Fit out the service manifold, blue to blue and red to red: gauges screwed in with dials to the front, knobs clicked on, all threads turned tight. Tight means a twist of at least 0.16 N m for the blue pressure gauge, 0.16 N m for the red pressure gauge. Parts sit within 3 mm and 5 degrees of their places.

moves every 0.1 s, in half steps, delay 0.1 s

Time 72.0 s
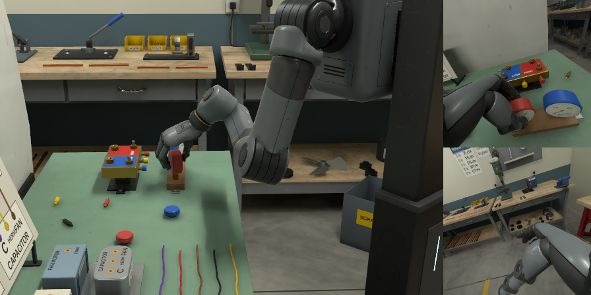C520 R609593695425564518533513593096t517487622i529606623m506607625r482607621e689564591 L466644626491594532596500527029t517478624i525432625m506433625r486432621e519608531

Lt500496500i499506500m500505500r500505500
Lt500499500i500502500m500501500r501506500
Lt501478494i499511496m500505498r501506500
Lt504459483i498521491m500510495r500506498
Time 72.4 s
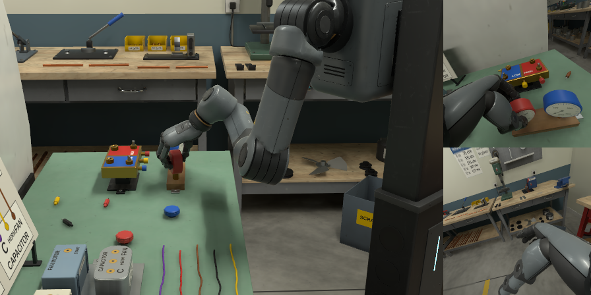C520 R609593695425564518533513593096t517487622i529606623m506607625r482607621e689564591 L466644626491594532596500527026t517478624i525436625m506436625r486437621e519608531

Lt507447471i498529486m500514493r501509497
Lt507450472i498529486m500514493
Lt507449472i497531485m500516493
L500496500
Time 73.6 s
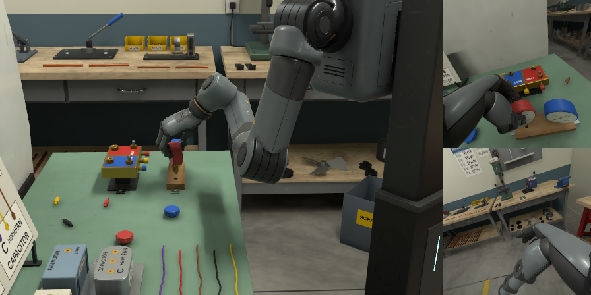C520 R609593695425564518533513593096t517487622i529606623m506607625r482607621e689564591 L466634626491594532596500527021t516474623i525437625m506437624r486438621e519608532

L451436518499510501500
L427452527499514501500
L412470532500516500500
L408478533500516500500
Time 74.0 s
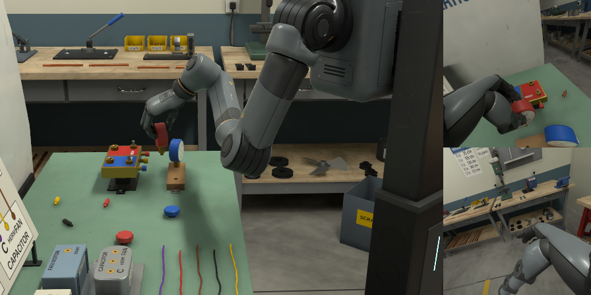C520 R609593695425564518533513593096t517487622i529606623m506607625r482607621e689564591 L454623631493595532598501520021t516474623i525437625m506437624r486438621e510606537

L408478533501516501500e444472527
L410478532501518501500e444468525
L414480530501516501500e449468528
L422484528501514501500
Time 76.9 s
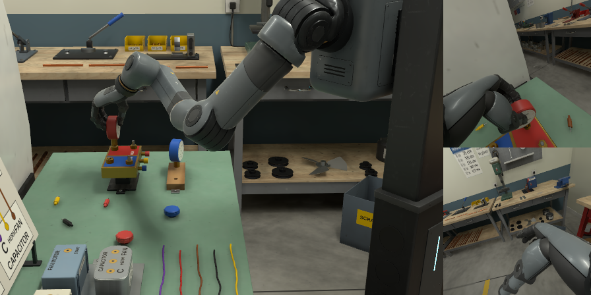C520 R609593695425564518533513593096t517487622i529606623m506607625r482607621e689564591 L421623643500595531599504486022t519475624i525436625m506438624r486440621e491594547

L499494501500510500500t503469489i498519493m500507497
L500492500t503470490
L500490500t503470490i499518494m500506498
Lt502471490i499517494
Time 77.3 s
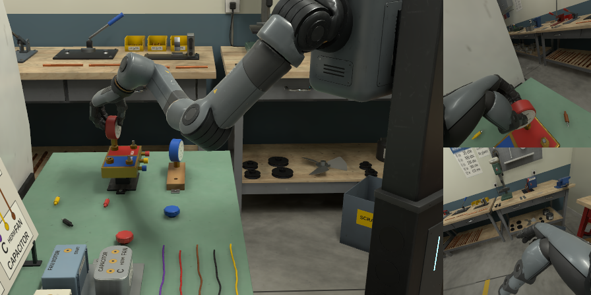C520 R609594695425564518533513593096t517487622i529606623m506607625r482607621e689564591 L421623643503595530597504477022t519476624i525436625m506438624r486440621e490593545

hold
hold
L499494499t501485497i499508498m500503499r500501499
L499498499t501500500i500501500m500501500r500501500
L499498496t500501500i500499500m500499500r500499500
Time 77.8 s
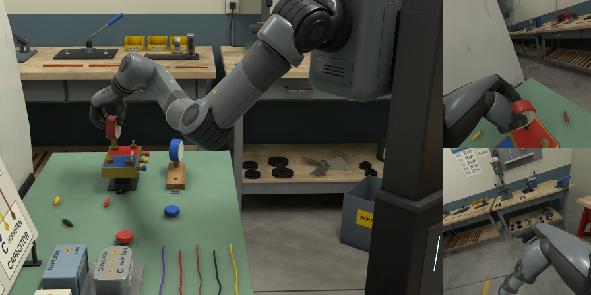C520 R609593695425564518533513593096t517487622i529606624m506607625r482607621e689564591 L421623643503595531597504477024t518477624i525436625m506438625r486439620e490593546

L502500493t500501500i500498500m500498500r500498500
L503504486t500501500i500497500m500497500r500497500
L504508478t500502500i500497500m500497500r500497500
L503510473t500505499i501491499m500491499r499489500
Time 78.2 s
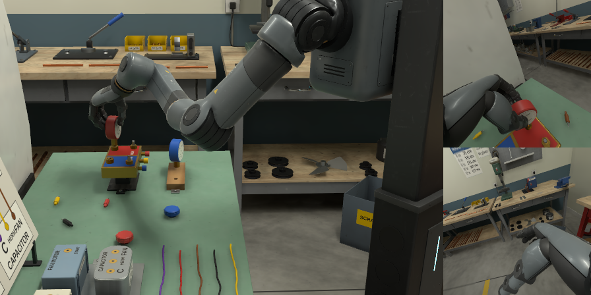C520 R609594695425564518533513593096t517487622i529606623m506607625r482607621e689564591 L421623641503595531597504477029t518479624i525433625m506435625r486437621e490594543

L497508473t499509499i501485498m500485499r499484500
L478504479499498499500t499512500i502482499m500481500r498483500
L458502490497496500500t499515500i502483500m500482500r498483501e480484508
L442502505494494500500t499513500i501487500m500486500r499484500
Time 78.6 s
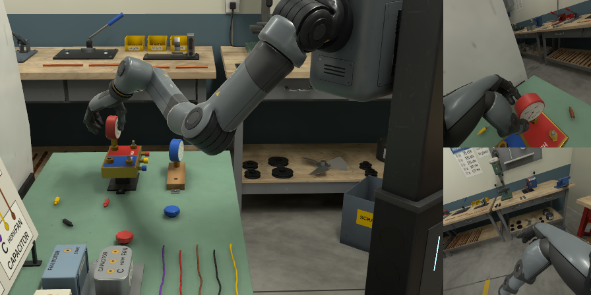C520 R609593695425564518533513593096t517487622i529606623m506607625r482607621e689564591 L419624636504595530597504477050t517487624i527419624m506421624r485423621e490594541

L437502517494492500500i501493500
L446500536494492500500t500503500
L467502555494492500500
L496502564494492500500t503499500
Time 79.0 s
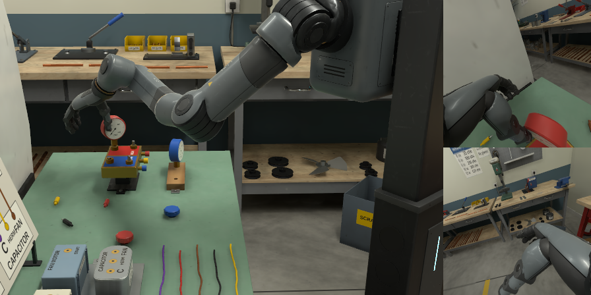C520 R609593694425564518533513593096t517487622i529606624m506607625r482607621e689564591 L405625640502597526599502483078t514501623i528407624m506407624r483407621e484587554

L523502560494492500500t505500500
L549504547494492500500t506503500
R506500500 L567504528493490501500t506509499
L565502491494490503500t502510499
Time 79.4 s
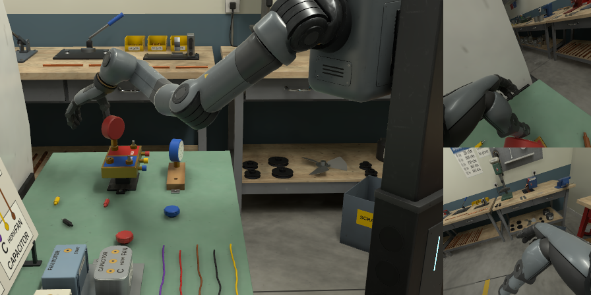C520 R608593695426564518533513593096t517487622i529606623m506607625r482607621e689564591 L407625650502597522599501488069t518492624i528407624m506407624r483407621e484586562

R503498497 L548500458496492501500t500507499
R497498497 L520502439494492500500t498503500
L493504433493492498500t497501500e499504455
R494500500 L469504439493492498500t496498500e490494466
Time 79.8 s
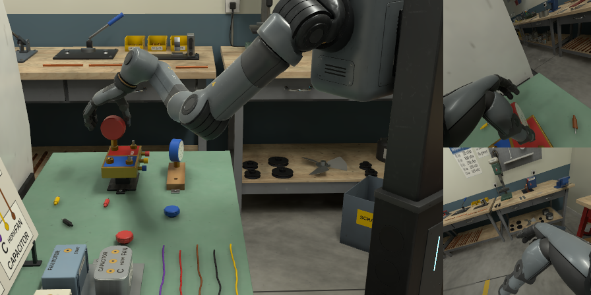C520 R610593695425564518533513593096t517487622i529606623m506607625r482607621e689564591 L418625645499598518600502494081t521504623i528407624m506407624r483407621e488592556

L451504453493492498500t496495500e485488487
L441502481494492500500t497494501
L439500507494492500500t498495501
R501500501 L450500535494494500500t499495501
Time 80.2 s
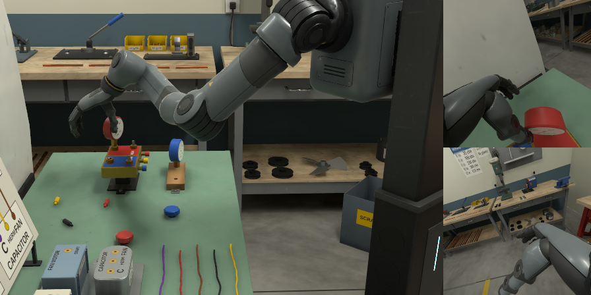C520 R609593695425564518533513593096t517487622i529606623m506607625r482607621e689564591 L409626634499599514600501501080t516503623i528407624m506407624r483407621e485589553

L468500554t501495501
L496502561499498501500
L520502557t503497500
L543502544
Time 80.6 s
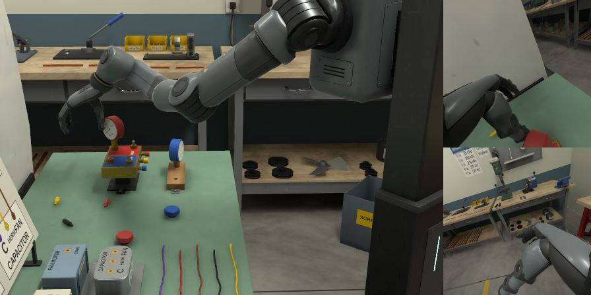C520 R609593695425564518533513593096t517487622i529606623m506607625r482607621e689564591 L402626645499599511600500504074t515497624i528407624m506407624r483407621e483583569

L559502522t503501500
L563500494t502504500
L555500468
L532500449t499504499e507524439
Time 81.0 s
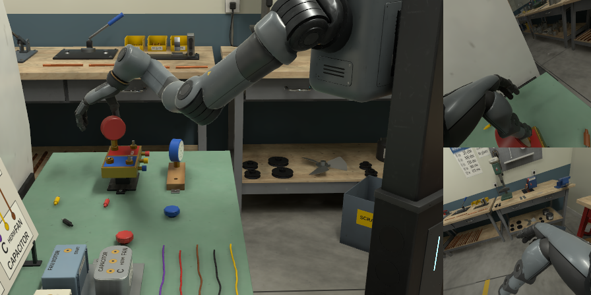C520 R609594695425564518533513593096t517487622i529606623m506607625r482607621e689564591 L413626649499599511600501504073t518496624i528407624m506407624r483407621e486587567

L508502438t498504499
L481502441
L459500453t497501500
L443500476
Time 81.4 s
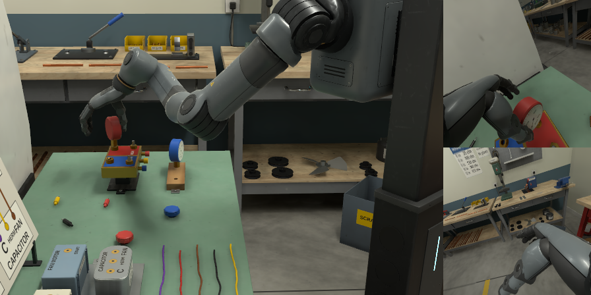C520 R609593695425564518533513593096t517487622i529606623m506607625r482607621e689564591 L416626638498599511600501504078t518501623i528407624m506407624r483407621e487591555

L438500500t498498500
L448500529t499496500
L463500548
L488500560t502496501
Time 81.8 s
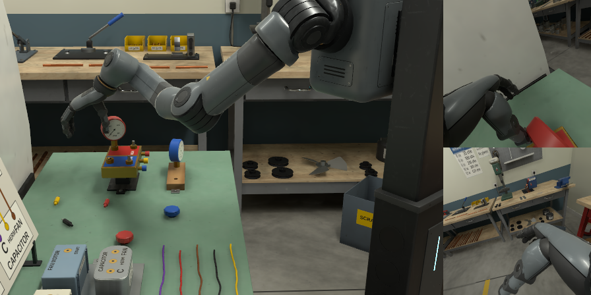C520 R609593695425564518533513593096t517487622i529606624m506607625r482607621e689564591 L404627637499599511600500504079t515502623i528407624m506407624r483407621e484587560

L513500561
L539500548t503498501
L557500529
L556498505t502502500
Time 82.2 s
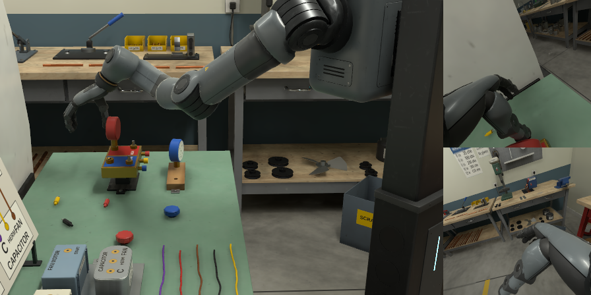C520 R609594695425564518533513593096t517487622i529606624m506607625r482607621e689564591 L405627648499599511600501504073t516496624i528407624m506407624r483407621e484584570

L547500486t501503500e510522466
L527500486t500504499
hold
Lt499503499
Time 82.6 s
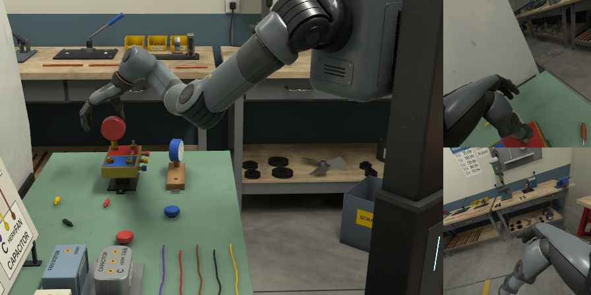C520 R609593695425564518533513593096t517487622i529606623m506607625r482607621e689564591 L415626648498599511600501504075t519498624i528407624m506407624r483407621e486588565

Lt498503500
L501498499t498502500
L511498482
L517500462
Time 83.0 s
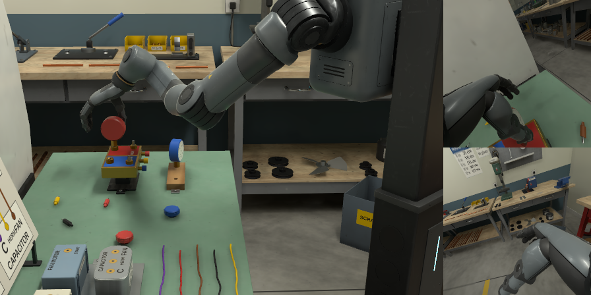C520 R609594695425564518533513593096t517487622i529606623m506607625r482607621e689564591 L415626648499599511600501504078t517501624i528407624m506407624r483407621e486588565

L505502444t498499500
L487500439
L465500450t498498500
L447500470
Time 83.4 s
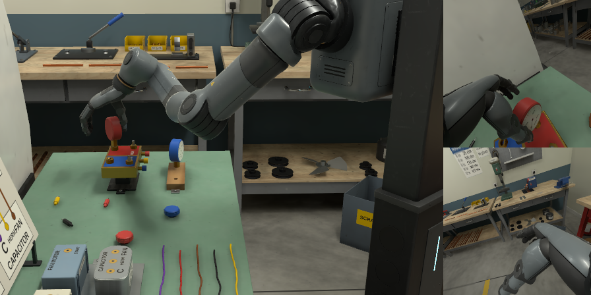C520 R609593695425564518533513593096t517487622i529606623m506607625r482607621e689564591 L416626638499599511600501504079t517502623i528407624m506407624r483407621e488591556

L438500497t499497500
L442500523
L460500545t501496500
L481500559
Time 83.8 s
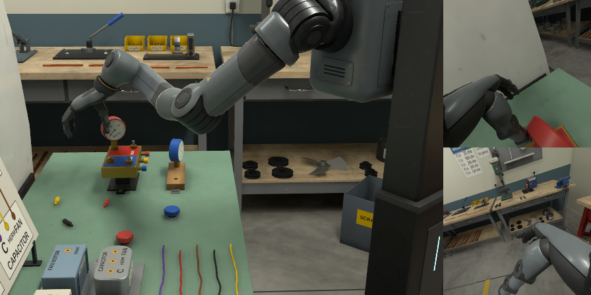C520 R609593695425564518533513593096t517487622i529606623m506607625r482607621e689564591 L403627637499599511600500504077t515500623i528407624m506407624r483407621e483586562

L510498561t502498501
L533498554t502499501
L552500533
L562500508t502502500e514524477
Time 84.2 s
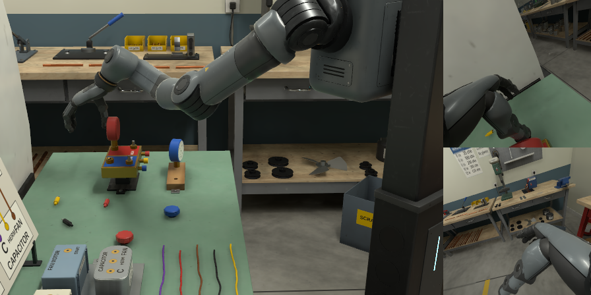C520 R609593695425564518533513593096t517487622i529606623m506607625r482607621e689564591 L405626648499599511600501504073t516496624i528407624m506407624r483407621e484584570

L559500478t501504499
L546500458t501504499
L526502452t499504499
L506500456t499503500
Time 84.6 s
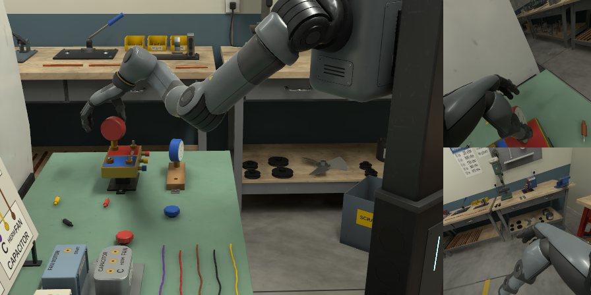C520 R609593695425564518533513593096t517487622i529606623m506607625r482607621e689564591 L417627646498599511600501504075t519498624i528407624m506407624r483407621e487590562

L490502466t498502500
L480502472
L474500481t498499500
L474500486t497496500
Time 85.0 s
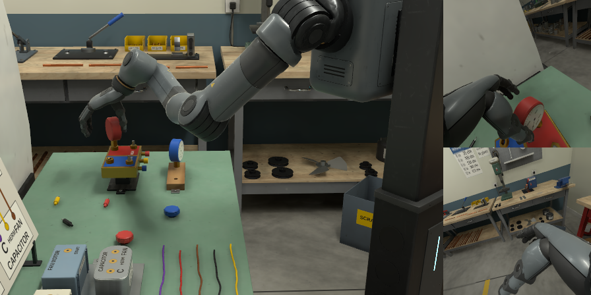C520 R609593695425564518533513593096t517487622i529606623m506607625r482607621e689564591 L416627638499599511600501504080t519504623i528407624m506407624r483407621e488592556

L474498489
L473498492t496491501
L476498492t497490501
Lt498488501
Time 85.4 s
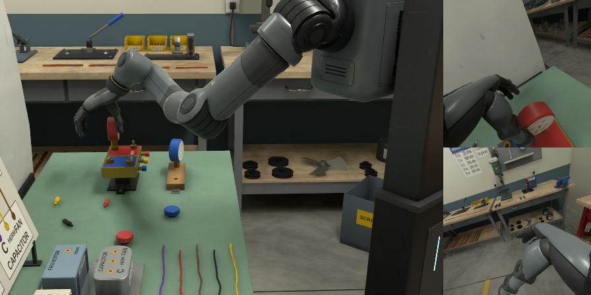C520 R610594695425564518533513593096t517487622i529606623m506607625r482607621e689564591 L413627637499599511600501503084t517507622i528407624m506407624r483407621e487591556

Lt498486501
Lt498484501
R493498498 L486498494t499491501i500505500m500503500r500503500
L506496495t500488502i500505501m500502500r501507500
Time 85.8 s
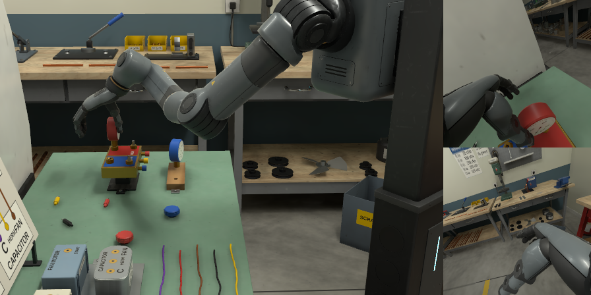C520 R610594695425564518533513593096t517487622i529606623m506607625r482607621e689564591 L413627636499599511600501503083t517506623i528407624m506407624r483407621e487591555

L523488495t500471502i499514501m500507500
L526466498t502453496i498523499m500512499
R501500499 L525442504501502499500t504443486i498530495m500516498e492492494
L544436509507508499500t504453487i499520496m500511498
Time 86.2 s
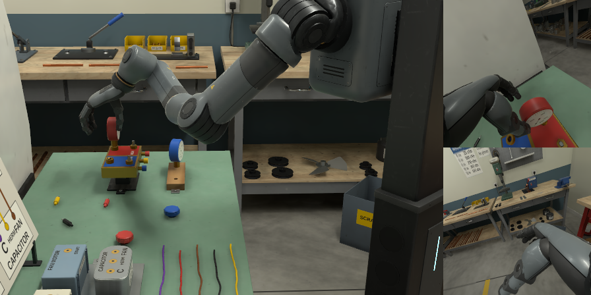C520 R609593695425564517533513594096t517487622i529606623m506607625r482607621e689564591 L418623636499599511600500504048t516486625i526426625m506417624r484414621e488592553

L570454514511514498500t501522500i502481501m500492501r500498500
R500500500 L591482517514516498500t498543507
L598492515514516498500t498541506
L603496514514516498500t499516500
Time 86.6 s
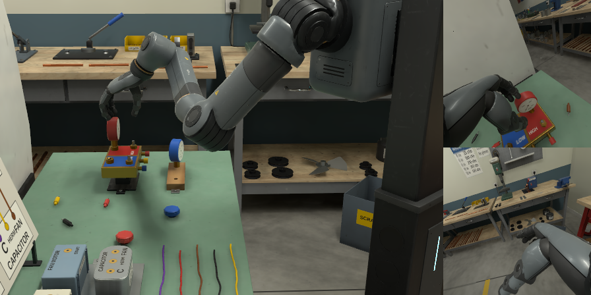C520 R609593695425564517533513594096t517487622i529606623m506607625r482607621e689564591 L434614639501598520600500494055t517486624i527416625m506414624r484412621e491595548

L604498513514516498500e537524466
R500500500 L599506513514514498500e537522466
R496500498 L590518509514514498500e541522468
L566542507511510498500e540518469
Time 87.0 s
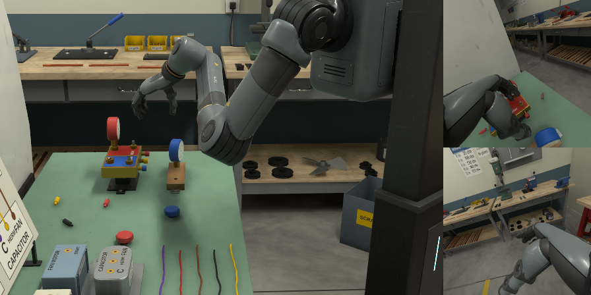C520 R610593695425564518533513593096t517487622i529606623m506607625r482607621e689564591 L456615642505595530599500483066t517495624i527413625m506412624r484412621e500600541

R499500501 L539564504506506497500e532514473
L518568502e523508481
L504556502e515506489
L499532501
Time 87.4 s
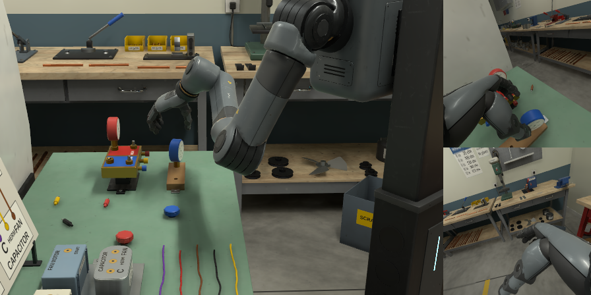C520 R609594695425564518533513593096t517487622i529606623m506607625r482607621e689564591 L464628643507594534598500479067t517495624i527413625m506412624r484412621e507604536

hold
hold
hold
hold
L500512503t500497500i500503500m500503500r500503500
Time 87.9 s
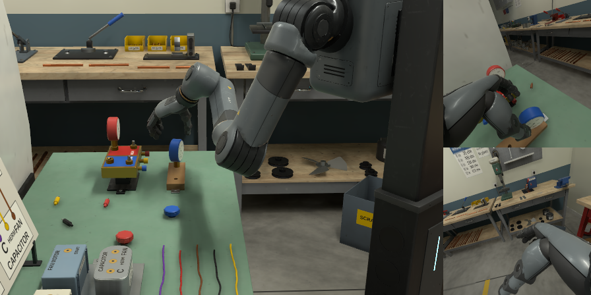C520 R609594695425564518533513593096t517487622i529606623m506607625r482607621e689564591 L464630643507594534598500479067t517495624i527413625m506412624r484412621e508604535

L500524508t500495500i500505500m500505500r500505500
L501532513t500495500
L501534513t500495500i500505500m500505500r500505500
L502536511t500496500i500505500m500505500r500505500
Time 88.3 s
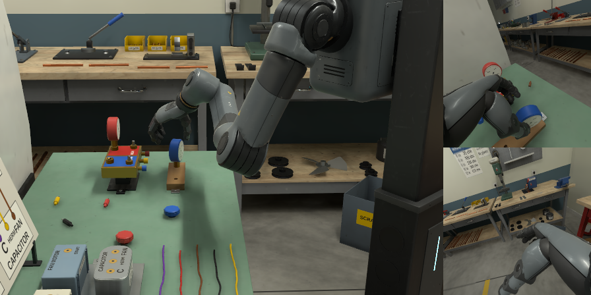C520 R609594695425564518533513593096t517487622i529606624m506607625r482607621e689564591 L464635645507594534598500479058t517491624i527417625m506416624r484416621e508605537

L502534511t500496500i500505500m500505500r500505500
L501530510t500496500i500505500m500505500r500505500
L502524509t500496500i500505500m500505500r500505500
L501520507t500496500i500505500m500505500r500505500
